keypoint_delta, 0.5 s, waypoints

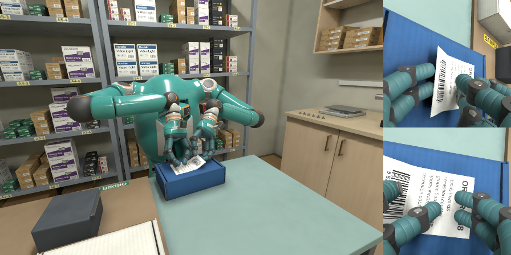R -49 309 582, 16 84 -52, -83 -17 -53, 13, tips 0 -15 145, 12 16 147, -12 15 146. L 17 296 603, -31 60 -73, -66 -69 -29, 21, tips 0 18 145, 12 -21 146, -12 -19 146. Base. Camera 392, -1 30 95, 100 3 0

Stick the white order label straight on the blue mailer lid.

R501507499509504509487499495t500487504i500500500m500499500 L515498506503504502497498499t500500500i500503500m500502500 B500500500
